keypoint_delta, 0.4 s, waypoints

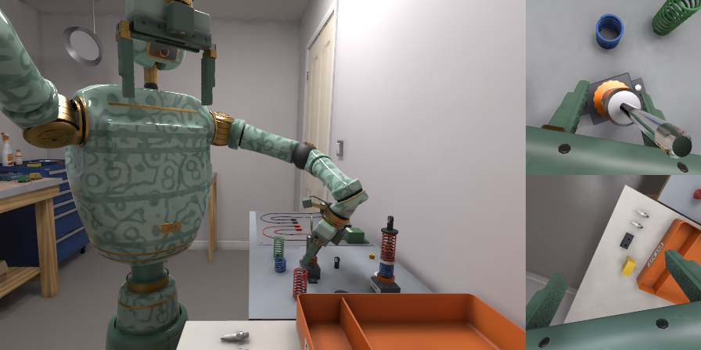R -139 -61 447, 0 100 0, 76 0 65, 110. L 141 326 777, -41 89 22, 46 0 89, 54. Base. Camera 1242, 0 13 99, 100 -3 0

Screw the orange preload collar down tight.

R500500500 L505500539438500429539499416 B500500500
